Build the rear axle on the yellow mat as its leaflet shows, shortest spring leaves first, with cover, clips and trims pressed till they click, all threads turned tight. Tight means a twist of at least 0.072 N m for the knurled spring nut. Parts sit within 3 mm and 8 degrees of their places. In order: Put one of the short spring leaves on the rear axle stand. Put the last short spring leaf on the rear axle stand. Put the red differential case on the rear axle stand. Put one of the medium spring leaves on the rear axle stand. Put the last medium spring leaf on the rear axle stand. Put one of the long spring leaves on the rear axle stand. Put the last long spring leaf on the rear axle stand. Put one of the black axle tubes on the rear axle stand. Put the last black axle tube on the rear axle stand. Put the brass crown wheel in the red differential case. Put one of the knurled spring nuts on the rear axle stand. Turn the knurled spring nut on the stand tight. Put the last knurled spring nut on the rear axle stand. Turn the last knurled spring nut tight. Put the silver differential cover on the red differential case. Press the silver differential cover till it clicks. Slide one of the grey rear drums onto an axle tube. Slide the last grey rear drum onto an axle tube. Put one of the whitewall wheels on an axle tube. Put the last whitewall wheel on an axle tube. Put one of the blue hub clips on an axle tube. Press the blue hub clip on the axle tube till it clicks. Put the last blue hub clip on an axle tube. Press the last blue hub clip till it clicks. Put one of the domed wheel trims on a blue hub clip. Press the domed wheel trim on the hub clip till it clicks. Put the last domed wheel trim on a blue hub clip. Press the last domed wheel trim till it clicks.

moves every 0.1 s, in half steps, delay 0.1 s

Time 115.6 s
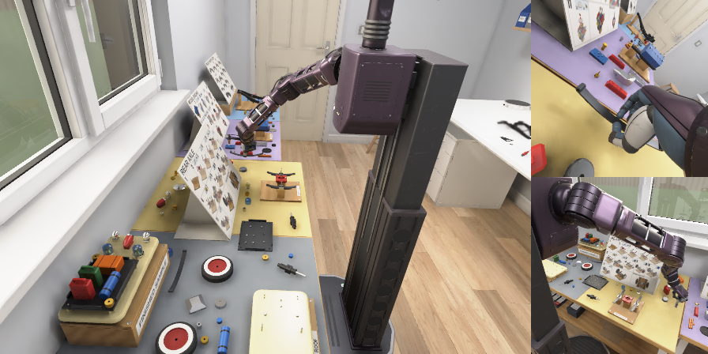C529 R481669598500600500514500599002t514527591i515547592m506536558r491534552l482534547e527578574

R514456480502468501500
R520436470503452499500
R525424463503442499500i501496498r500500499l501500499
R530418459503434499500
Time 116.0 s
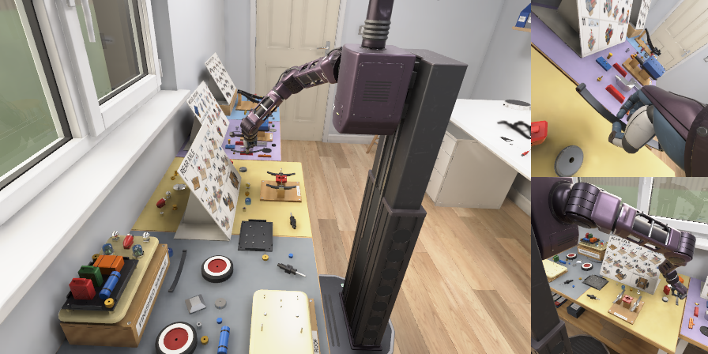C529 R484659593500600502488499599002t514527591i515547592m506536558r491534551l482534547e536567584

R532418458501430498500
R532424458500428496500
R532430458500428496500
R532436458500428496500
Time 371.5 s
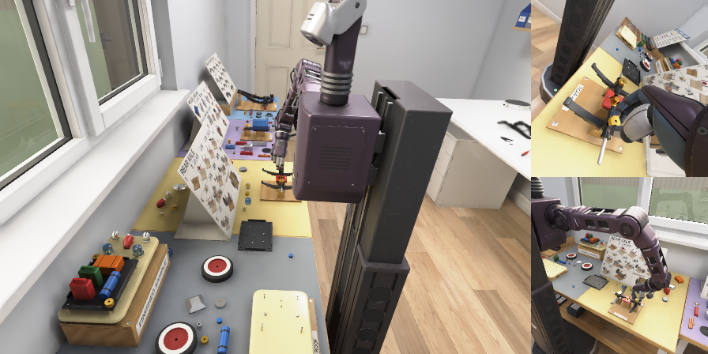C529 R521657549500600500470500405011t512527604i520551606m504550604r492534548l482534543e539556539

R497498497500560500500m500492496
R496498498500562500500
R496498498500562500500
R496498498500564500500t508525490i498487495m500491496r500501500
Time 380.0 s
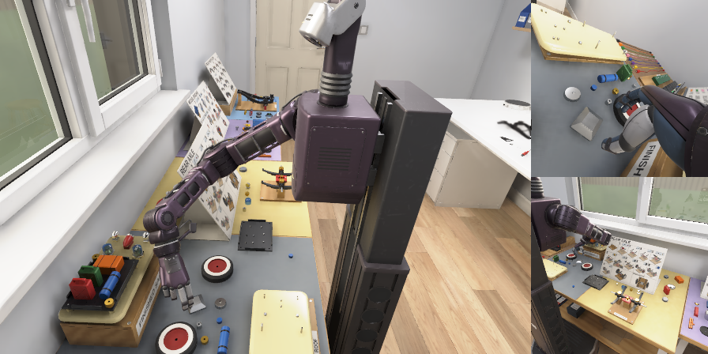C529 R454663387504600502544500410055t512505604i520573606m505574605r492534555l482533550e470606462

R516458450517540468500e488476456
R514450450523546466500
R511450457528550468500
R508452471533552472500
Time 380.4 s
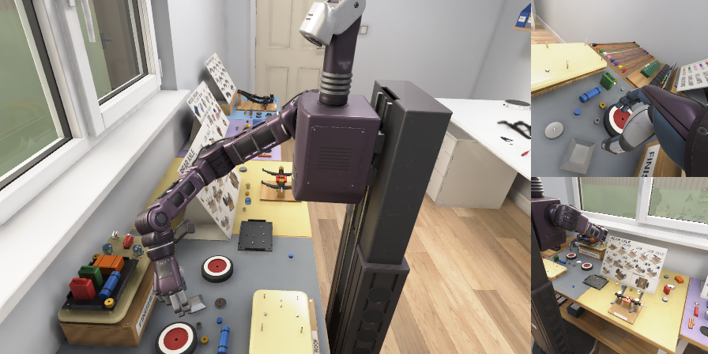C529 R457654377528595511517506402056t512505604i520573606m505574605r492534555l482533550e467600453

R505454483535552478500
R506456496537554485500
R510464508536556491500
R514472523533558498500e480458528
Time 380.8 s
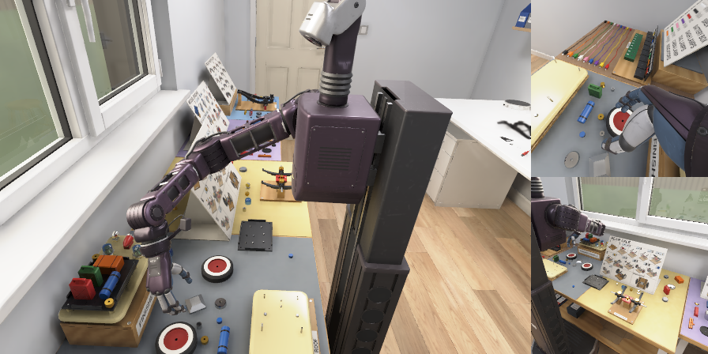C529 R459644375547586519481531407056t512505604i520573606m505574605r492534555l482533550e464593451

R519482534529560508500
R521500543523558518500
R521516550515556526500
R515536554505550535500
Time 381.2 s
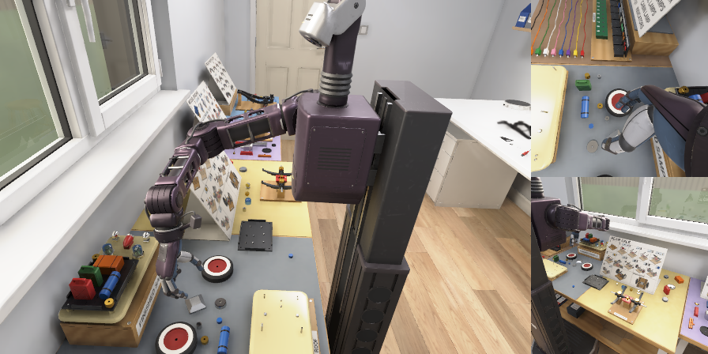C529 R462642383547587515442543431056t512505604i520573606m505574605r492534555l482533550e461586461

R504552554498540542500
R490564550494530547500
R478574547492522551500
R475564535493512545500
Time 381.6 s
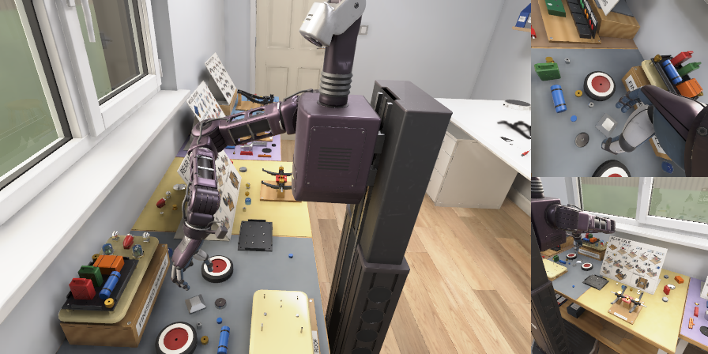C529 R461654394520598503416519450056t512505604i520573606m505574605r492534555l482533550e464594472

R477548525495504533500
R484528513499502519500
R494512504501500509500
hold
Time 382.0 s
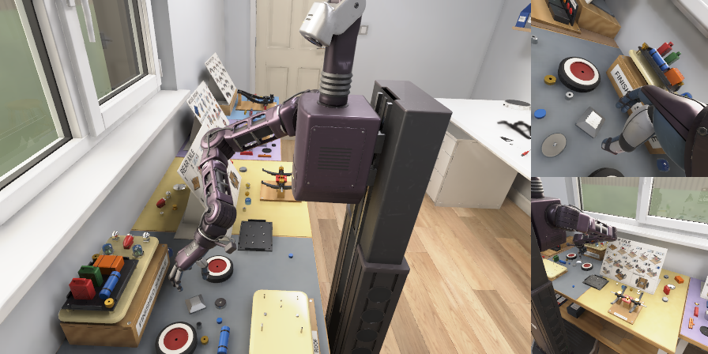C529 R456663398500600500412500453056t512505604i520573606m505574605r492534555l482533550e467600475

hold
R507520483
R513538469500502500500e508524464
R513546469
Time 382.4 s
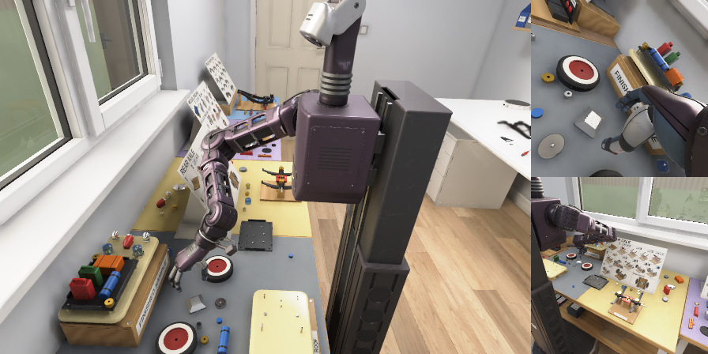C529 R457666396500600500412500453056t512505604i520573606m505574605r492534555l482533550e468603471

R512544477
R506542490
R503536497
R500522500
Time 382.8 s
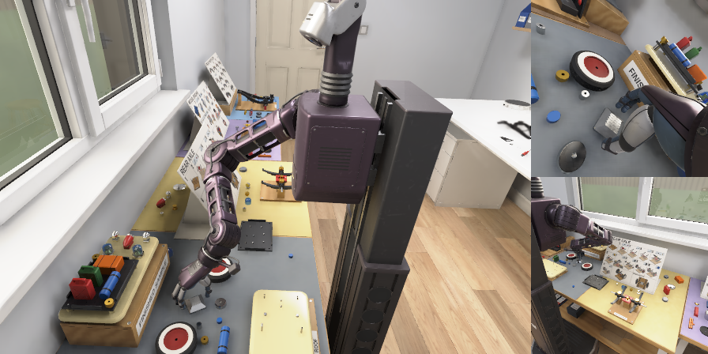C529 R459675392500600500411500453056t512505604i520573606m505574605r492534555l482533550e471608467

R501508498
R501504498501500498500
hold
Ri500501499
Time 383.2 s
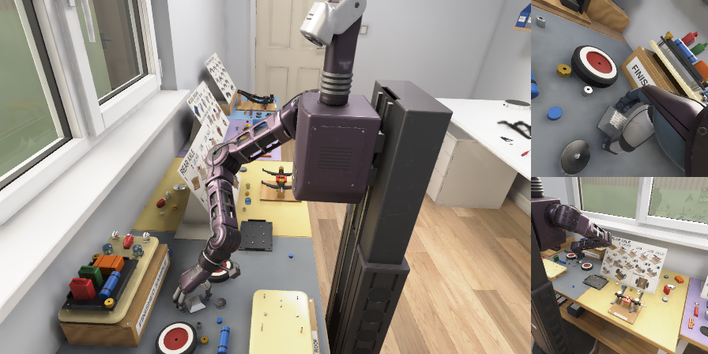C529 R458676392500600500411500453055t512505604i520573606m505573605r492534555l482533550e471608467

hold
R502502501i500502500
Ri500501500
Rm500501501
Rt500506500i500494500m500496501
Rm500495500
R501502498t500506500i500494500m500495500
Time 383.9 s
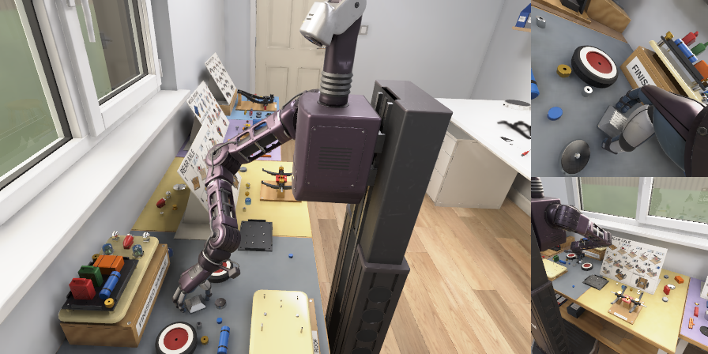C529 R458676392500600500412500453050t512509604i520570605m505573605r492534555l482533550e471608467

Rt500505500i500494500m500495500
R502500501i500495500m500495500
Rt500499500i500500501m500495500
R502502501m500495500
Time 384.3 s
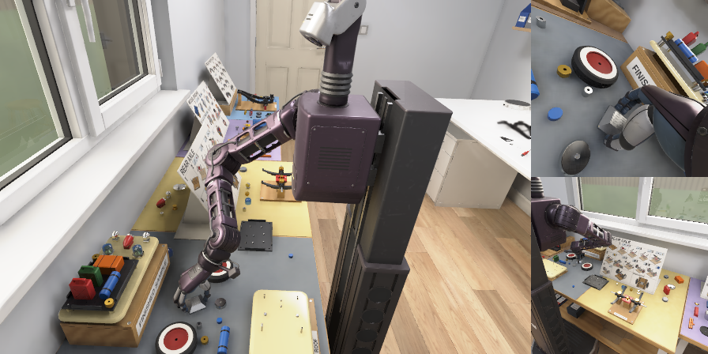C529 R459676392500600500412500453044t512511604i520567605m505568605r492534555l482533550e471608467

Rm500495500
Rt501504500i500498500m501500500
Rt501510499i500496499m500499499r500500498l501500499
Rl501500498
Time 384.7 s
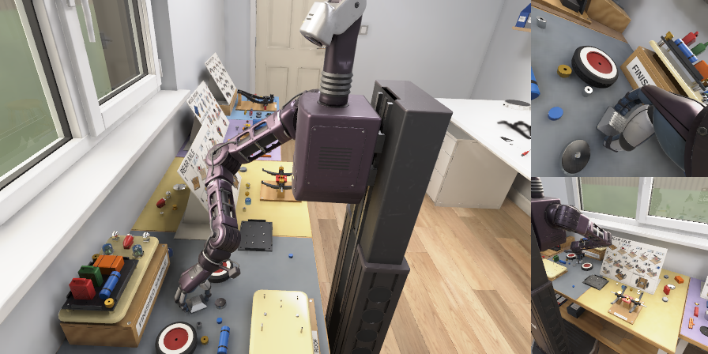C529 R459676392500600500412500453043t513511604i520567606m506567605r492534555l482533549e471608467

Ri499495499m500497499r500500498
Rt500507500m500496500r500500498l500500498
Ri499494500r500500498l500500498
Rr500500498
R500500500
R500496500r500500498l500500498
R500490500
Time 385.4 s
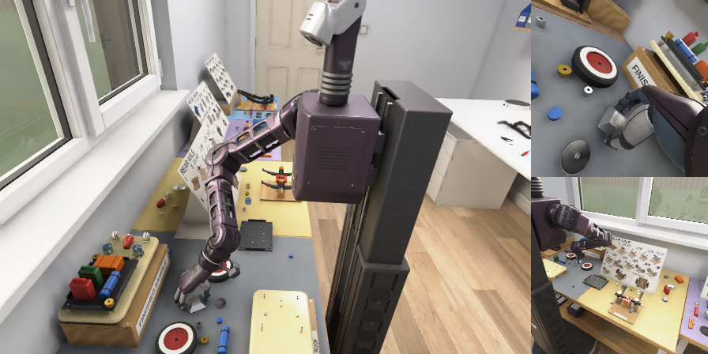C529 R459676392500600500412500453042t512512605i520566606m505567605r492534551l482533546e471608467

R501482498
R501476498
R501472498t500508499i500496499r500501499l500501499
R501468498
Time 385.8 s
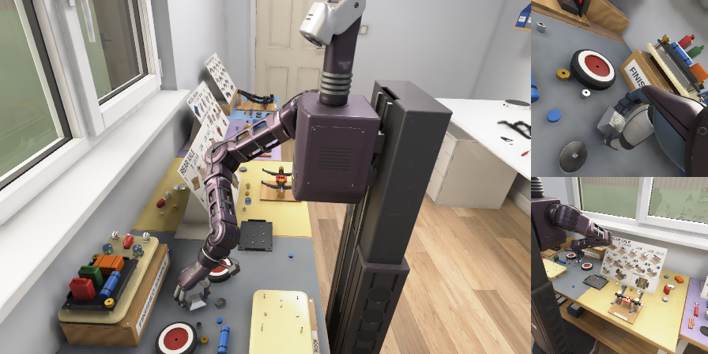C529 R458672393500600500411500453042t512511605i520566606m505566605r492534549l482533544e470606468

R501466498
R501466498
R501478498
hold
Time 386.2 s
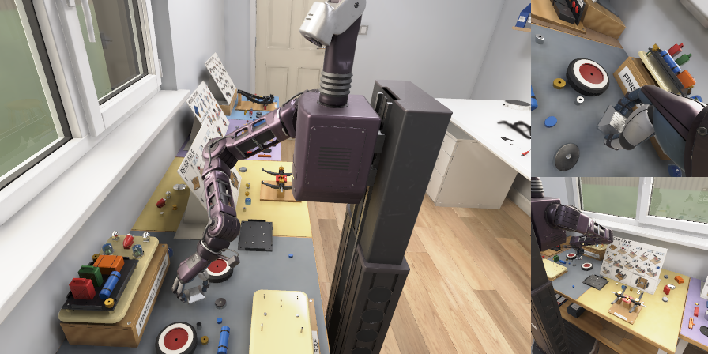C529 R458666392500600500412500453042t512511605i520566605m505566605r492535549l482534544e468604469

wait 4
R503500499
Re496494498
hold
R503498499
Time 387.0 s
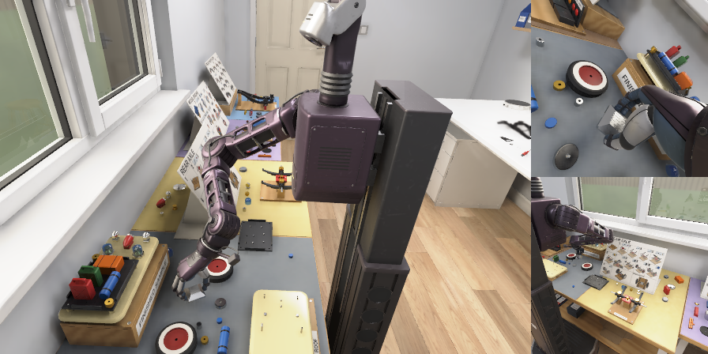C529 R459665392500600500412500453042t512511605i520566605m505566605r492535549l482534544e468603469

hold
hold
R501490498e500492500
R501476498e500476500
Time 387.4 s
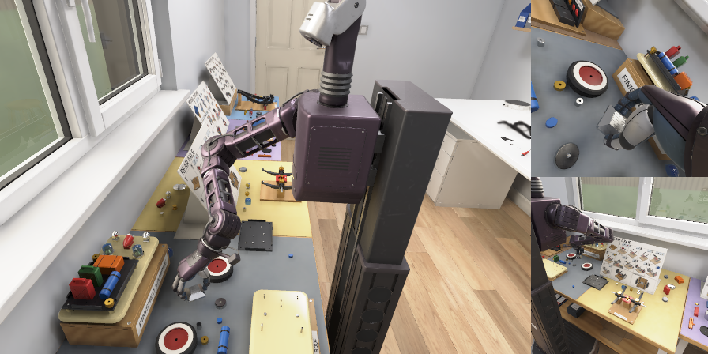C529 R459665392500600500412500453042t512511605i520566605m505566605r492535549l482534544e468602469

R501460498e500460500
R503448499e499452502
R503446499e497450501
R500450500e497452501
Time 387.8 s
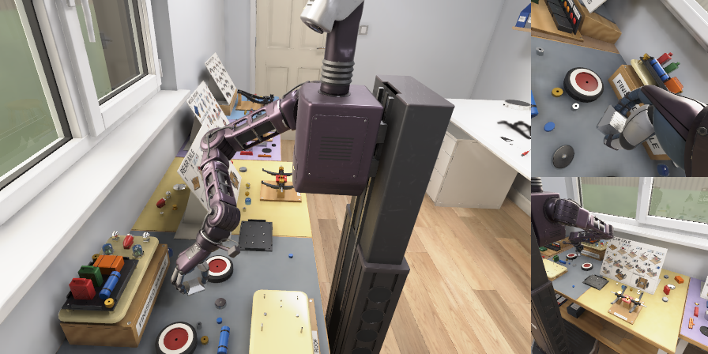C529 R459656392500600500412500453042t512511605i520566605m505566605r492535549l482534544e468593469

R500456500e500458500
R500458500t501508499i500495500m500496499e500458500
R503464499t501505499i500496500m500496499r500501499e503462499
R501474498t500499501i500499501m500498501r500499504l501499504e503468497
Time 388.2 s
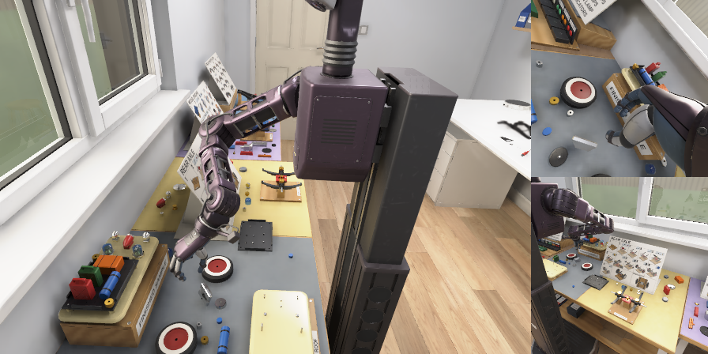C529 R459646393500600500412500453030t513519604i520561605m505562605r492535549l482534544e468584469

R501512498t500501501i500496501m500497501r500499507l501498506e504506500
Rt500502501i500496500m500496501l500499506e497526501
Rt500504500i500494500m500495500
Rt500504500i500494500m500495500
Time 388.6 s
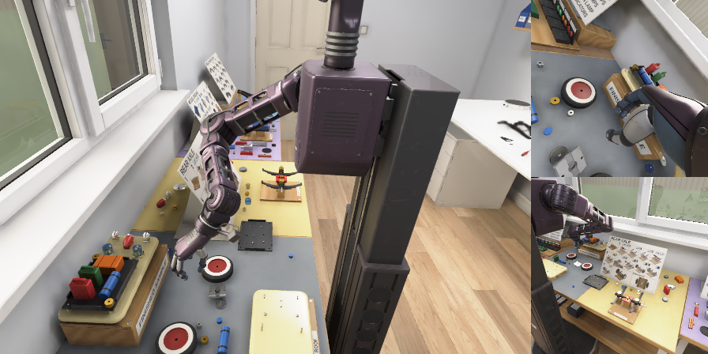C529 R459648392500600500412500453024t513521604i520557605m505558605r492534555l482533550e468586469

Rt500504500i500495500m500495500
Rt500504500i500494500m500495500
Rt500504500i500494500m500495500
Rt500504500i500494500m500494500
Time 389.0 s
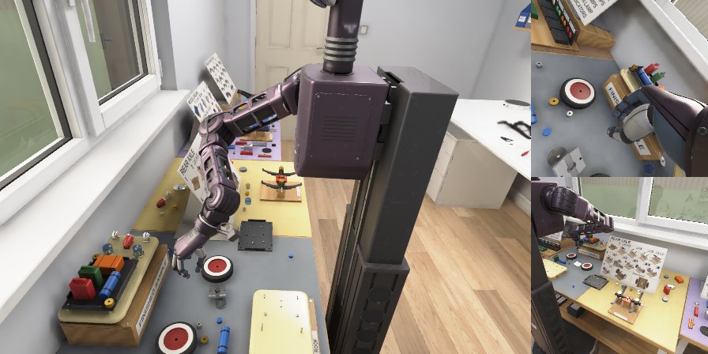C529 R459647392500600500412500453013t513526604i520550606m505552605r492534555l482533550e468585469

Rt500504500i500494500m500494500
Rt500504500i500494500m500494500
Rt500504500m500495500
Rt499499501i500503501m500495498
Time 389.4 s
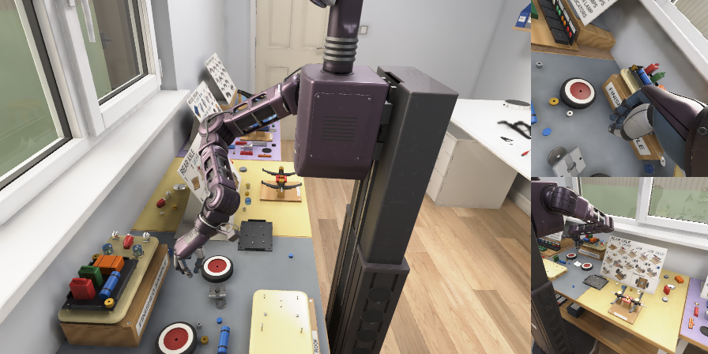C529 R459647392500600500412500453001t513530605i520544606m505545606r492534555l482533550e468585469

Rt499486502i501519503m499490488
Rt500473502i498534502m499489472
Rt500464499i495537499m500494466
Rt501471497m501501473
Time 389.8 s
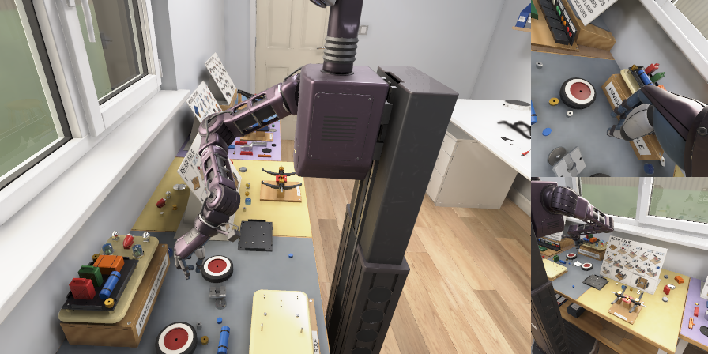C529 R459647392500600500412500453022t512513607i519563609m504532585r492534555l482533550e468585469

Ri496519496
Rt500492498i497511497
Rm500501497
Ri498503499m500502497
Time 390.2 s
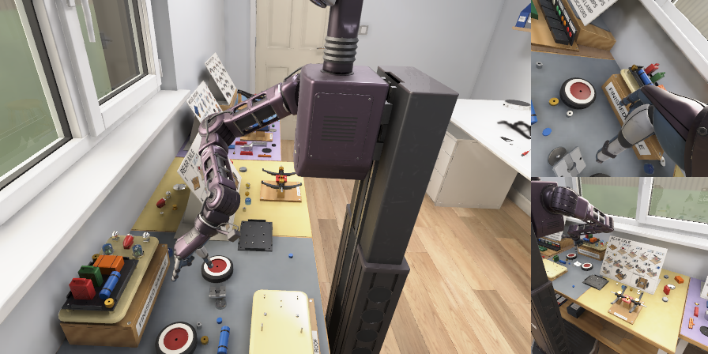C529 R459647392500600500412500453058t513490604i514587605m505535565r492534555l482533550e468585469

B499501499
B494505494
B486512485
B478520476
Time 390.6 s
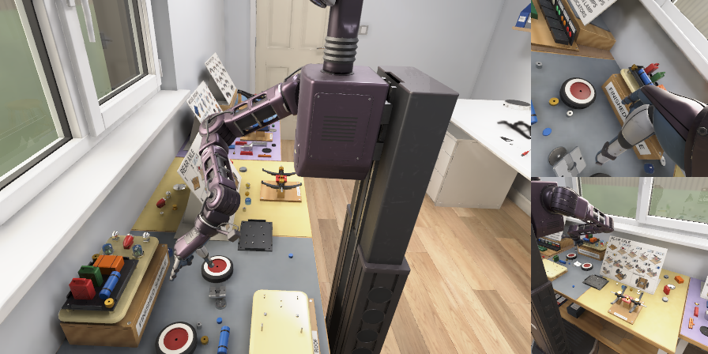C529 R459647393501600500411500455061t513489603i513589604m505537562r492534555l482533550e471585468

B471527468
B465533462
B460538455
B457542451
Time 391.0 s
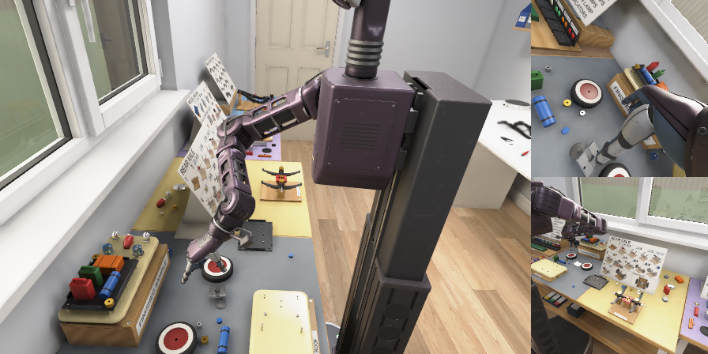C529 R470647388500600500407500464061t513489603i513589604m505537562r492534555l482533550e490585462

B453545447
B452546447
B452547446
B454546447
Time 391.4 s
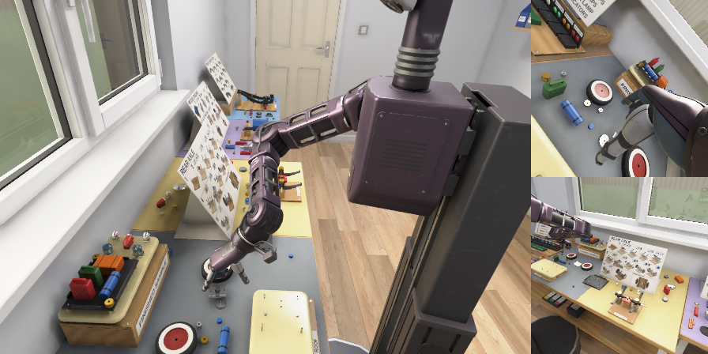C529 R485647380500600500402500479061t513489603i513589604m505537562r492534555l482533550e517585450

B456543450
B459539454
B464534460
B469529466
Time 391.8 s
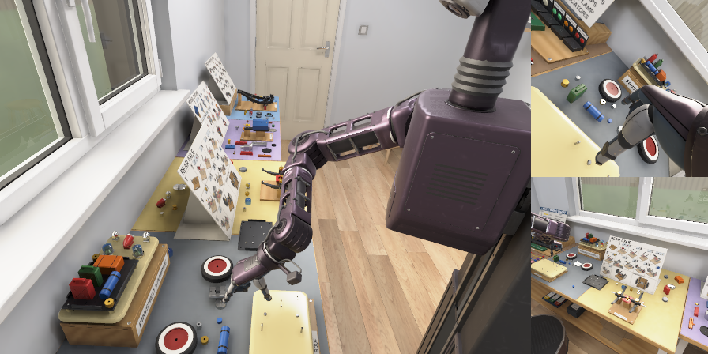C529 R496647371500600500400500494061t513489603i513589604m505537562r492534555l482533550e537585436

B476522473
B484515482
R498502504 B492508491
hold
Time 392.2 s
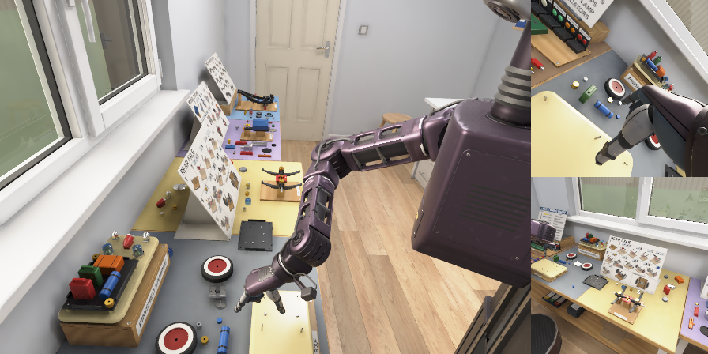C529 R502647365500600500400500501061t513489603i513589604m505537562r492534555l482533550e545585429

hold
hold
hold
hold
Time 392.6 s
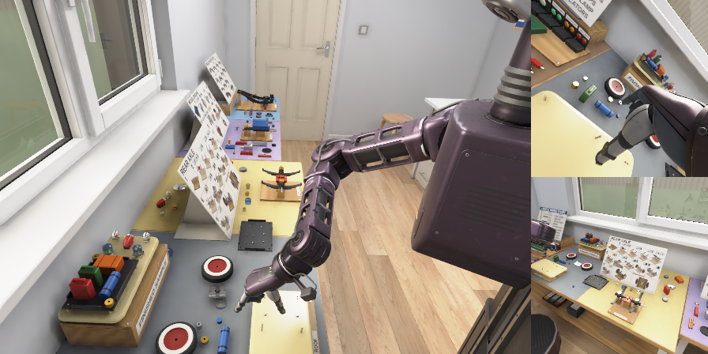C529 R501647366500600500400500501061t513489603i513589604m505537562r492534555l482533550e545585429

R486496516503486506500t500506501i500494501
R464496536505474510500t500512501i500488501
R439504553511472513500t500513501i500488501
R419516557520476514500t500504501i500498500e488472505
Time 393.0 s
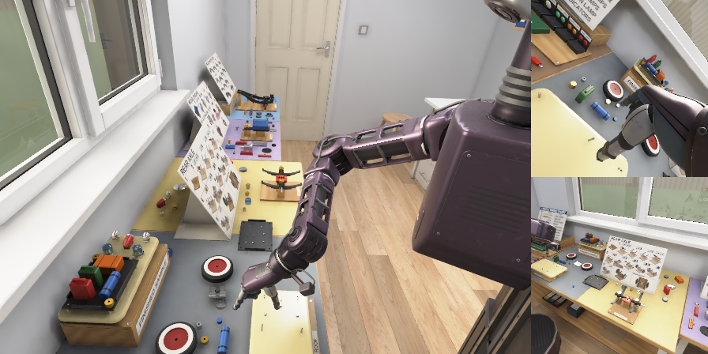C529 R496647371496600502401496489048t513498604i513579606m505537562r492534555l482533550e546582433

R409536554529492511500t500508500i500495500m500500497r500500498l500500498e473488471
R407552550535508508500t500502500i500499500m500499500r500499500l501500500e465510439
R427560548542518502500t500507500i500493500m500500499r500500499l500500499e472528423
R451558547546520497500t500499499i500500499m500500502r500500501l500500501e485544419
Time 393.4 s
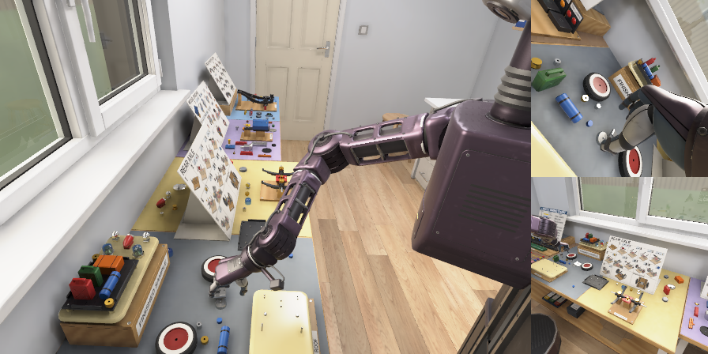C529 R477655384489597524401493485038t513505605i513575606m505536561r492534555l482533549e540582423

R476546539542516496500t500502500i500499500m500500501e499548432
R491532531532512495500t500498500i500502500m500500501e505540449
R498516516518506496500
hold
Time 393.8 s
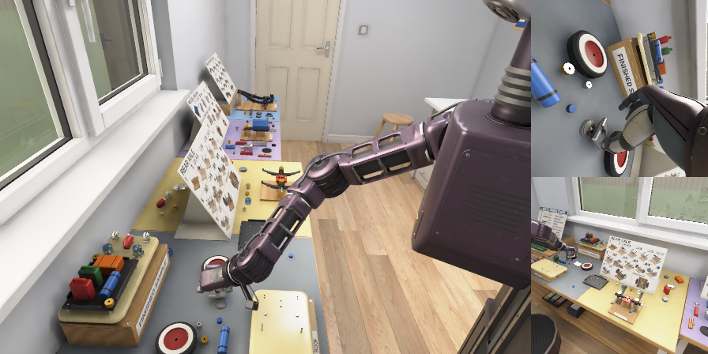C529 R472664393497587549400500494037t513505605i513574606m505536562r492534555l482533550e540590412

hold
hold
hold
R501510508e508514501
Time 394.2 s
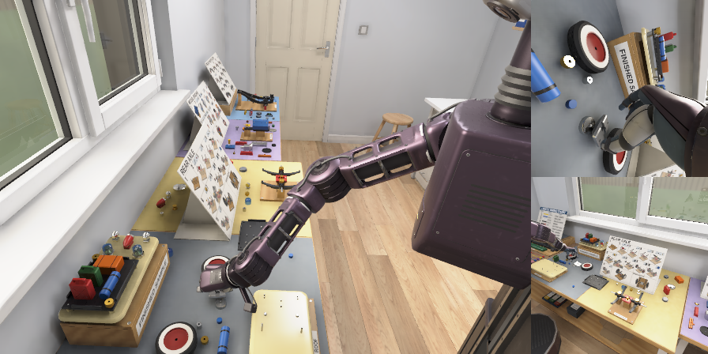C529 R472664393497587550400500494038t513504605i513574606m505536562r492534555l482533550e540590412

R502522518e516526500
R502528522e520530496
R500528520502500502500e519528492
R500524518e515524492
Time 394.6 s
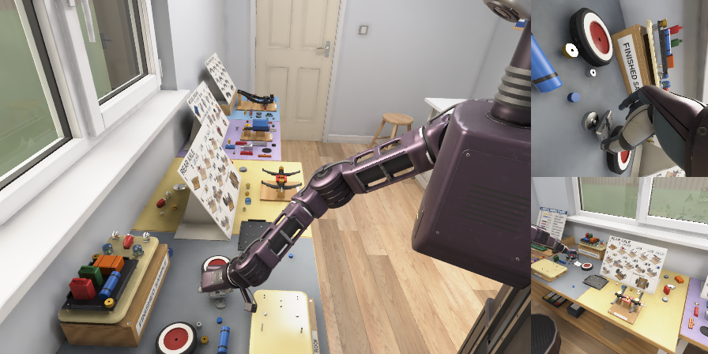C529 R472669397497586550400500494038t513504605i513574606m505536562r492534555l482533550e544595411

R501520512e511518493
R501518510e509514493
R501516508e507512491
R501508506
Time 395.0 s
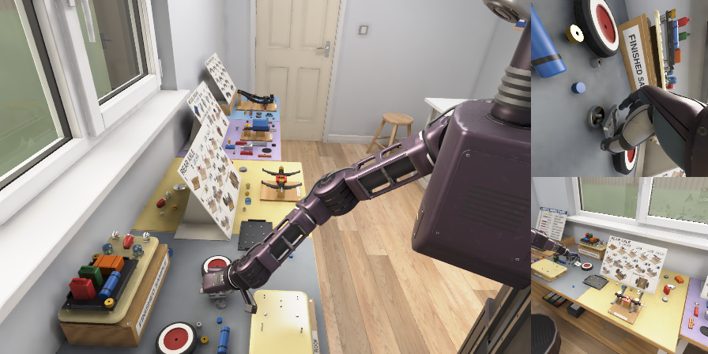C529 R472674400497586550400500494038t513504605i513574606m505536562r492534555l482533550e546599410

hold
hold
Rt500504500i500496500
Rt500510500i500490500
R500500498t500510500
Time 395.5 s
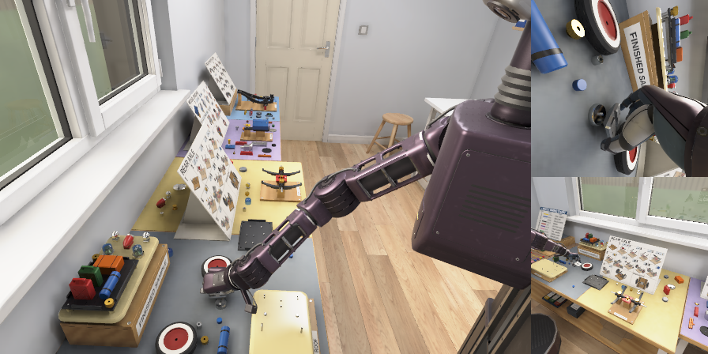C529 R472674400497586550400500494036t513506605i513572606m505536562r492534555l482533550e546599409

Rt500509500i500490500
Rt500499499i500499499
Rt501503499i501496499m500500498r500500498l500500498
Rm500500497l501500498
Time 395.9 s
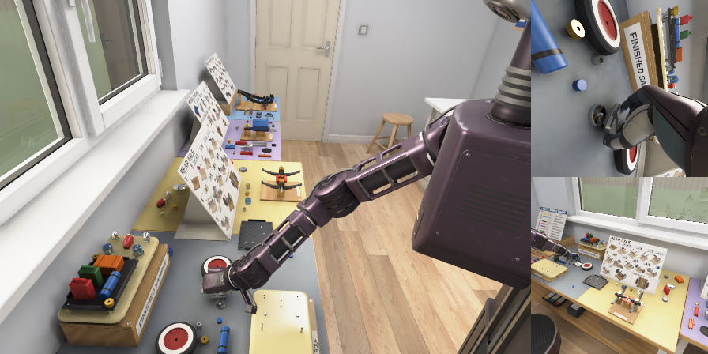C529 R472674400497586550400500494029t513510604i512567605m505537562r492534555l482533550e546599409

Rt500507500i500494500r500500497
Ri500494500m500500497l501500498
Rm500500497r500500498
Ri501493499r500500498l500500498
R502496500m500500498
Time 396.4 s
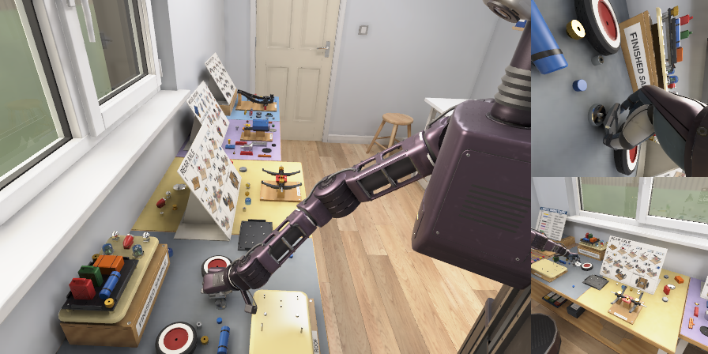C529 R472674400497586550400500494028t513511605i512566606m505537558r492534552l483533547e546599409

R502484498e505502512
R502470496498502500500e508502519
R504464498492502501500r499501499l500501499e510498533
R508464501484504500500
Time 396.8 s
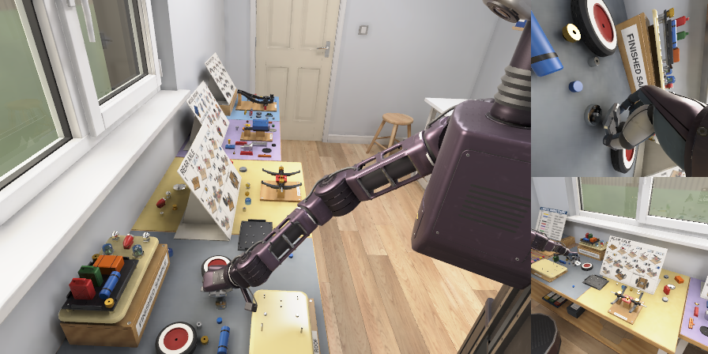C529 R473670399497587549400500495028t513511605i513565605m505537556r492534551l482533546e547599414

R519474510470506501500
R528486517456510501500
R532492521450510501500
R534492521448510501500
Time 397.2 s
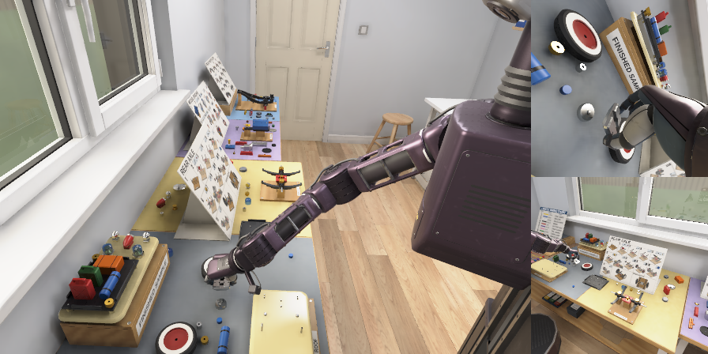C529 R477666401499596526400499501028t513511605i513565605m505537556r491535550l482534545e555598427

R534492521448512501500
R534492521448512501500
R534496521448510503500e549494549
R532498521448510505500
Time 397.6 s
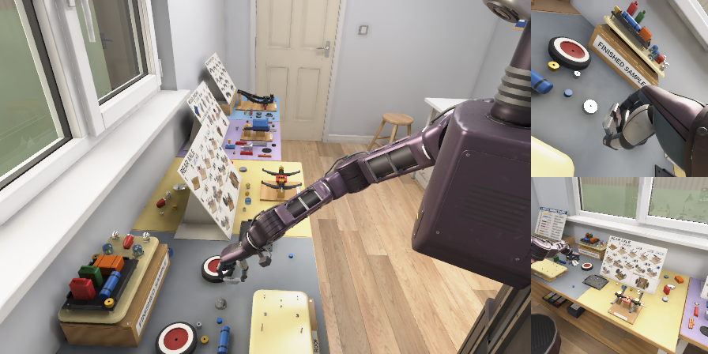C529 R484664405498599489400499509028t513511605i513565605m505537556r491535550l482534545e566598439

R534504519448510505500
R534508517450510507500
R532510515455510509500
R529510511459510508500e495464531
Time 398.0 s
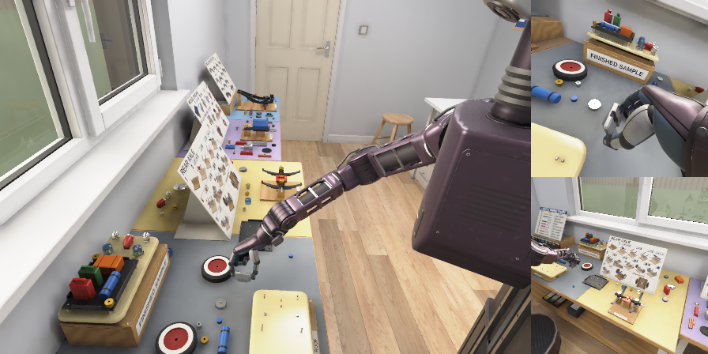C529 R491665408491588454401498517028t512511605i513565605m505537556r491535550l482534545e575596446

R527512511459510508500e463442526
R528512517457512509500
R530512521457512509500
R532514515457508509500t501507499i500494499
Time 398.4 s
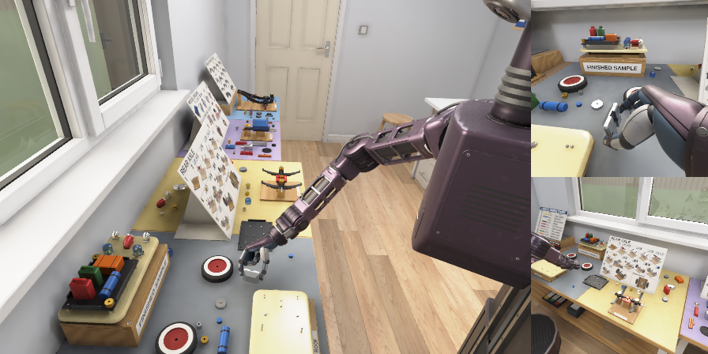C529 R496667411480569431403498526028t512511605i513565605m505537556r491535550l482534545e569588449

R525516507465506508500
R514522501480502504500
R506522497e504528481
Re507516491
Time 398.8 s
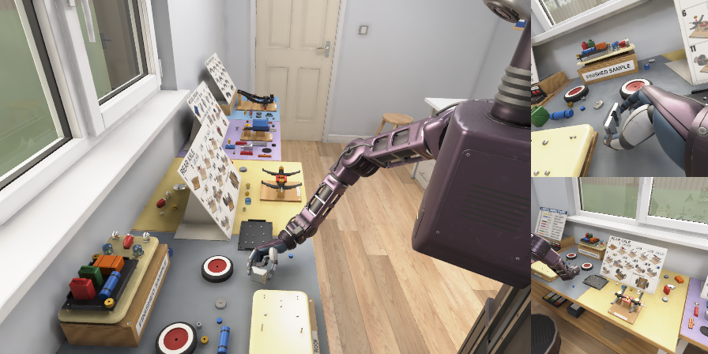C529 R501671412476553419404500529027t513511604i512566605m505537556r491535550l482534545e568594444

R500502498500502500500
hold
hold
R500500498
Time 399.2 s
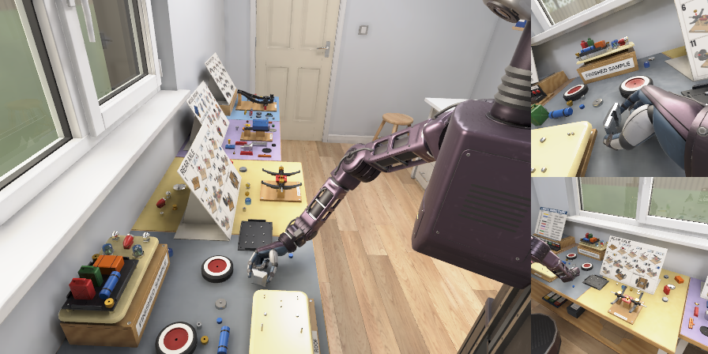C529 R501672412475553419404500529027t513511604i512566605m505537556r491535550l482534545e569595444

R500504498
R502506498
R502508498500498500500
R500506500504498500500
